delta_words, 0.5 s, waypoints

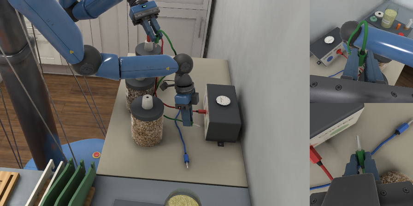R 145 818 803, 16 94 -29, -40 -21 -89, 17. L 20 550 953, 44 52 -73, -88 9 -47, 17. Base. Camera 1728, 2 67 74, 100 -3 0

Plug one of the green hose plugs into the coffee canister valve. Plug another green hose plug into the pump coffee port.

R right 5 down 8 away 14 tipnear 1 ccw 17 tipleft 2 close 16 L left 49 down 60 near 6 tipnear 16 ccw 1 tipright 3 close 17 B500500500
